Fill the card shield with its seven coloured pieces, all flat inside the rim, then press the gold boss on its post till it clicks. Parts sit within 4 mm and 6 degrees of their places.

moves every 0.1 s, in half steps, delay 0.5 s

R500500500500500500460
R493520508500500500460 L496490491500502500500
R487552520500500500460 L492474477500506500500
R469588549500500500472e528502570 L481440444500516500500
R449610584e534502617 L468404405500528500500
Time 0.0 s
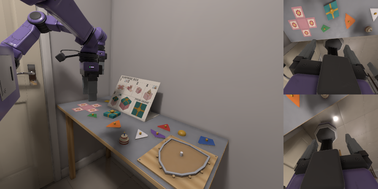C514 R451538377500600500553500415094e445469294 L434523462500600500553500415094e351457461

R430622612500500500500e531506660 L456380373500538500500
R418626628e520518684 L447372355500542500500e467472464
R414626635e506534693 L445392351499544502500e483490489
R413622637e490550688 L446420349499544502500e502502505
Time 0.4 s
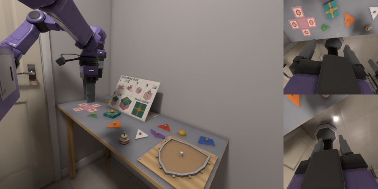C514 R449545380500600500553500415027e447469299 L433519458500600500550500413094e349456460

R418608628e478558666 L447454352499544502500e514506508
R427588613e471558637 L447478350499544502500e516500491
R445562584 L450492358499540502500e517494477
R465536551 L454498372499536502500e523498479
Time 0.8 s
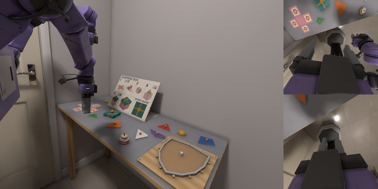C514 R436566401500600498553498415028e451471329 L425499434501600501529500404094e343450454

R483516527 L466500404497528501500e523502487
L481500439497518501500e519504494
R499502506 L490500472
L497500489
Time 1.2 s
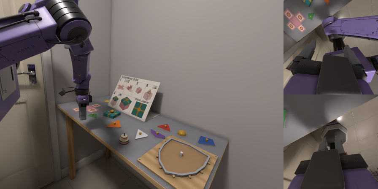C514 R424583420500600498553499415028e446481355 L416493409500600501503501400094e346450452

L497500496
hold
hold
hold
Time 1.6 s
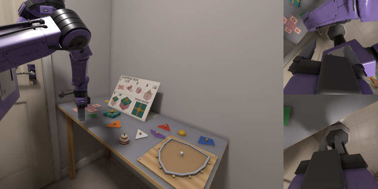C514 R422585424500600500553500415028e445483359 L412493396500600500490500401094e349450450

B504500505
B513500518
B524501536
L505502507500500500500 B535502552
R502504508 B543502562
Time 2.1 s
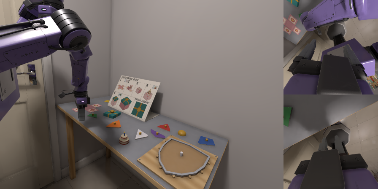C514 R422585424500600500553500415028e445483359 L411493396500600500490500401094e349450450

L502502508 B547503566
B547503567
B543502561
B535502550
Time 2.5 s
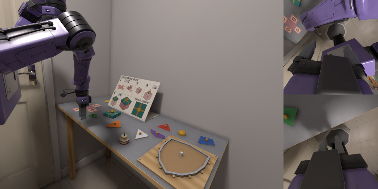C514 R422585432500600500559500419028e452483373 L414492403500600500497500400094e348450455

B525501537
R498498495 B513501518
hold
hold
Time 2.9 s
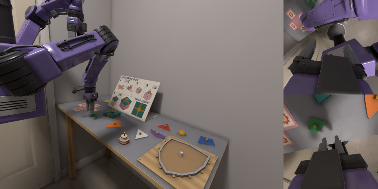C514 R423585459500600500573500432028e463483405 L421493429500600500516500401094e345450466

L499498493
R502500501
hold
hold
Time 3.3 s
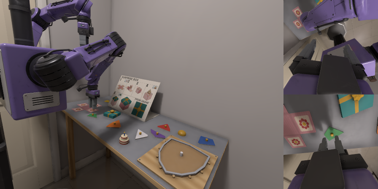C514 R421586471500600499579500439028e466483417 L422493441500600500525500403094e344450469

hold
hold
hold
hold
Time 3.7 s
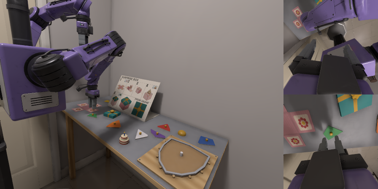C514 R421585470500600500579500439028e466483416 L421493439500600500525500403094e344450469

R501528498 B500500500
R500554496
R499566493
R500556496e498532517
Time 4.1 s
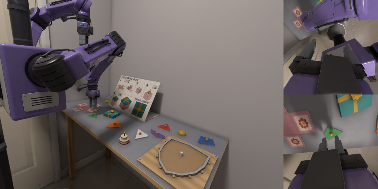C514 R421585469500600500579500439028e466483417 L421493439500600500525500403094e344450469

R499538497
R501522498
R500510500
R500506500
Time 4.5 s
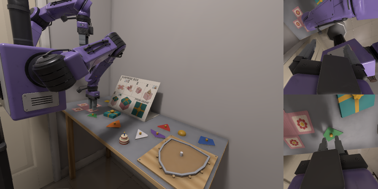C514 R421591469500600500579500439028e465486419 L421493439500600500525500403094e344450469

hold
hold
hold
hold
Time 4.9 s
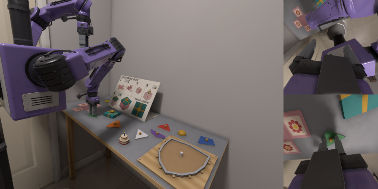C514 R421597469500600500579500439028e465489420 L421493440500600500525500403094e344450469

hold
R500500500500500500472
hold
hold
hold
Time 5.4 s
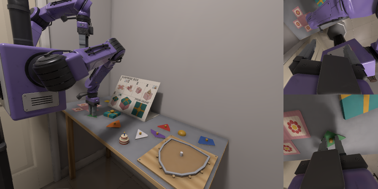C514 R421598469500600500579500439028e464489421 L421493440500600500525500403094e344450469

R500490500
R500472500
R500444500
R500414500e512454470
R502410496e514454467
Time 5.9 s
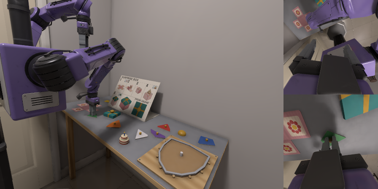C514 R421598469500600500579500439012e464490421 L421493440500600500525500403094e344450469

R507428495
R528458481500496500500
R563482464500490500500
R599494445500484500500e575492429
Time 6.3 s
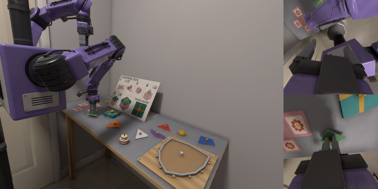C514 R421590469500600500579500439012e465484418 L421493440500600500525500403094e344450469

R625500430498480499500e593502410
R639500421498478499500e595508393
R643500419498478499500e589512380
R641500418498478499500e579516372
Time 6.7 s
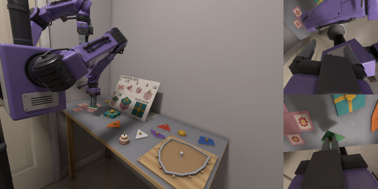C514 R426580466500600501580500441012e470479411 L421493440500600500525500403094e344450469

R641502418498478499500e568524368
R643502419498478499500e556530364
R644502417498478499500e544538362
R644500417498478499500e532542362
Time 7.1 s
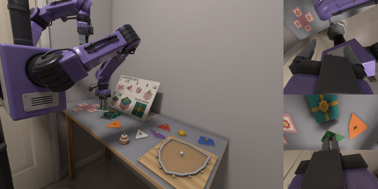C514 R449580454500600501587501451012e486479393 L422493440500600500525500403094e344450469

R644500417498478499500e521550370
R644500417499478497500e510554378
R644502417499478497500e502558389
R645502418499478497500e495560401
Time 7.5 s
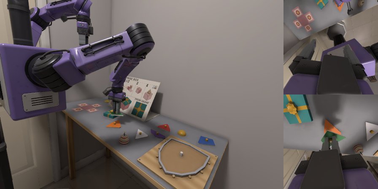C514 R473580440499600501593501463012e497485369 L421493440500600500525500403094e344451469

R645502418496478498500e491556420
R645502418496478498500
R645500418498478499500
R643504419498478499500
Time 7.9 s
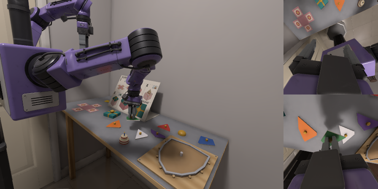C514 R498580425499600501597501476012e500494347 L421493440500600500525500403094e344450469

R640510419499478497500
R624524429499480497500
R597542444499486497500
R566548463499490497500
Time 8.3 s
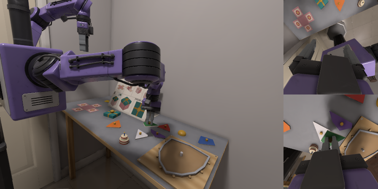C514 R523580412499600501599501489012e498503334 L422493440500600500525500403094e344450469

R537540479
R518524492
hold
hold
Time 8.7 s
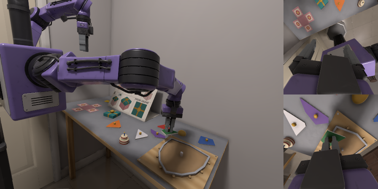C514 R544584399499600501600501501012e498506333 L422493439500600500525500403094e344450469

hold
hold
hold
hold
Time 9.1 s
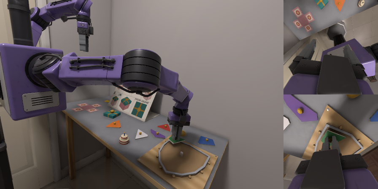C514 R549589397500600500600500503012e499506335 L422493440500600500525500403094e344450469

hold
R498508504
R497516505
R498520504
R499520502
R500516500
R500512500
R500506500
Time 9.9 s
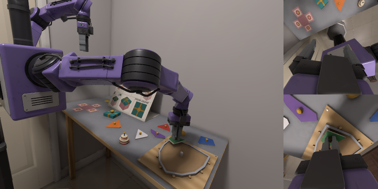C514 R549590397500600500600500503012e499506336 L421493439500600500525500403094e344450469

R499504502
R499504502
R499504502
hold
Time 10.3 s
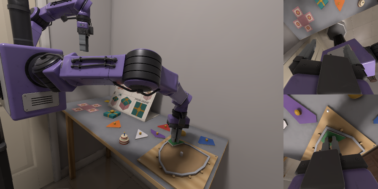C514 R548594397500600500600500503012e500506337 L422493440500600500525500403094e344450469

R500502500
hold
hold
hold
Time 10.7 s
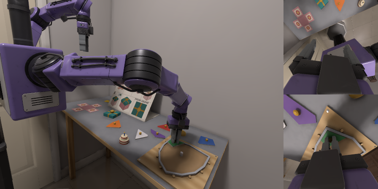C514 R548594397500600500600500503012e500506338 L421493440500600500525500403094e344450469

R500500500500500500516
hold
hold
hold
R496492503
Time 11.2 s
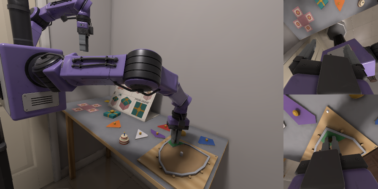C514 R549595398500600500600500503012e500506338 L421493440500600500525500403094e344450469

R494476506500502500500
R481466522500506500500e499496497
R461462547500512500500e501486507
R437470573499516502500e505476528
R422482592500520500500e510468549
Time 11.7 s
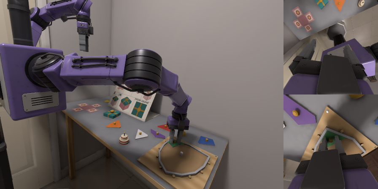C514 R549595397500600500600500503028e500506338 L422493440500600500525500403094e344450469

R422498592500520500500e510472556
R435514576500518500500e509478558
R455530553500512500500e508492548
R476546528
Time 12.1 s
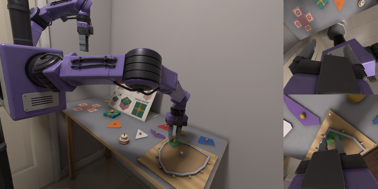C514 R544590402500600500600500499028e500504339 L422493439500600500525500403094e344450469

R489546512
R498536504
R500520500
R500510500
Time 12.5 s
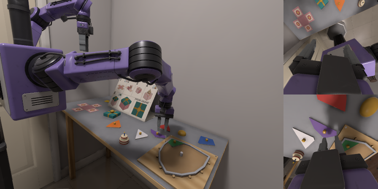C514 R532590417500600500599500488028e501499348 L421493440500600500525500403094e344450469

R500504500
hold
hold
hold
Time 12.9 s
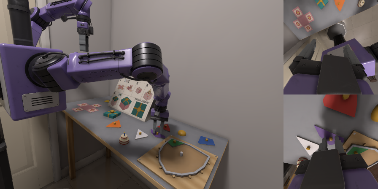C514 R530597420500600500599500486028e502501352 L422493440500600500525500403094e344450469

hold
hold
hold
hold
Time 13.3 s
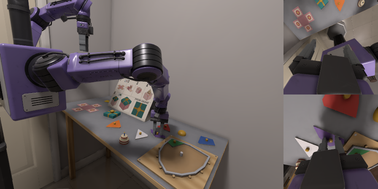C514 R530598420500600500599500486028e502501352 L421493440500600500525500403094e344450469

R500500500500502500472
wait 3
R499490497
R498472495
R500450470
R505436432499502502500
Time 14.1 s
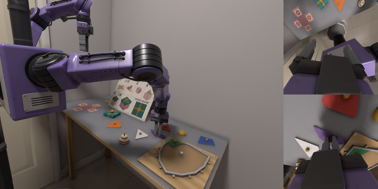C514 R530598420500600500599500485012e502501352 L421493440500600500525500403094e344450469

R509440388499506502500e468546366
R510462357499506502500e447602339
R509486343499506502500
R508500340499506502500
R508504340497508501500
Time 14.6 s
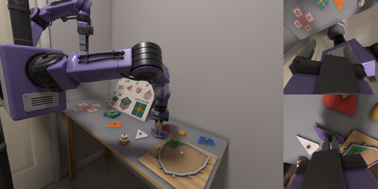C514 R530592417500600500599500485012e501500345 L422493440500600500525500403094e344450469

R508504340496508498500
R508504356496508500500
R506508385496506500500
R506514423
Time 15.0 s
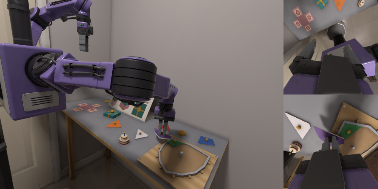C514 R532585393500600501598501482012e489523317 L421493439500600500525500403094e344450469

R502520458
R501518482
Re495512502
hold
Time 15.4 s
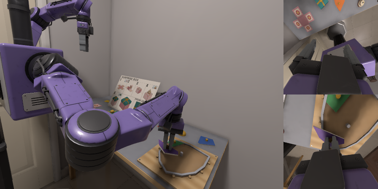C514 R533586368500600501597500478012e473540307 L421493440500600500525500403094e344450469

hold
hold
hold
hold
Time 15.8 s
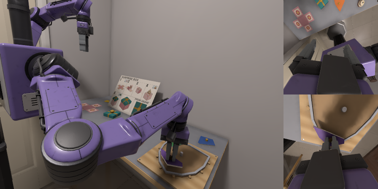C514 R534589360500600500597500477012e470542306 L422493440500600500525500403094e344450469

hold
R503508499500502500500
R503516499
R503522499
R502520501
R500516500
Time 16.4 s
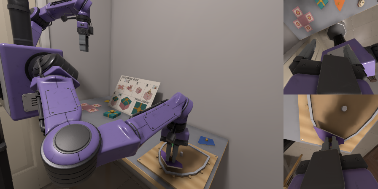C514 R534589360500600500597500477012e470543306 L421493440500600500525500403094e344450469

R500512500
R499508497
R497506496
hold
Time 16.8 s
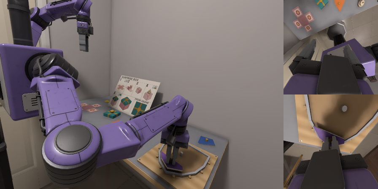C514 R534592360500600500597500476012e470544307 L422493440500600500525500403094e344450469

R496504498
hold
hold
hold
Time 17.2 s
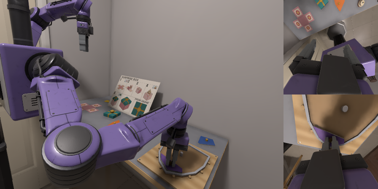C514 R534594360500600500597500476012e470544307 L421493440500600500525500403094e344450469

hold
hold
R500500500500500500516
hold
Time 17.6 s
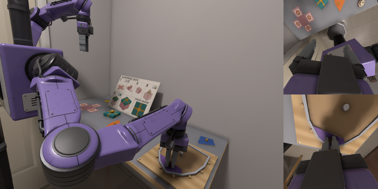C514 R534595359500600500597500476012e469545306 L421493440500600500525500403094e344450469

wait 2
R500490504500502500500
R503472511500504500500
R506462540500516500500e531474510
R512464582500534500500e562452525
R517476623500550500500e590424545
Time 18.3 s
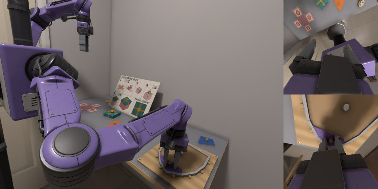C514 R534595359500600500597500476028e469545306 L421493440500600500525500403094e344450469

R521488644500558500500
R524494648500564500500
R523496645501564498500e601320619
R523496645501566498500
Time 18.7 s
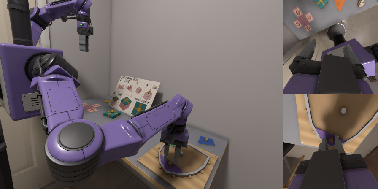C514 R535590365500600500595500467028e474540308 L421493439500600500525500403094e344450469

R522498656503566499500
R525500667503568499500
R524500673504570497500
R523502670504568497500
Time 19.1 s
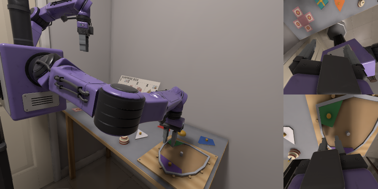C514 R539588390499600499577500436028e493515323 L422493440500600500525500403094e344450469

R518506654504562497500e496514657
R515514627503552499500
R509534587503536499500
R507550549503520499500
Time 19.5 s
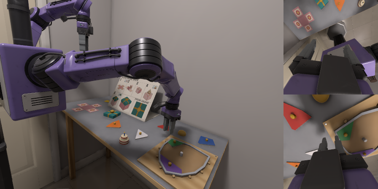C514 R543588417499600498545499411028e502497355 L422493440500600500525500403094e344450469

R503550520
R502536505
R502520501
R500510500
